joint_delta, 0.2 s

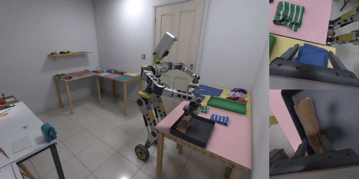R joints 76 37 -90 71 -89 91 -54, 476 -241 829, -28 -1 -96, 96 -3 -28, 49. L joints 11 83 -32 109 110 -62 -79, 335 310 850, 1 -55 -84, -100 -2 0, 100. Torso joints 402. Base. Camera 762 -1213 1429, -61 71 -34, 76 65 -2

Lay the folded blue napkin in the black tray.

R524523509555487494480500 B500500500
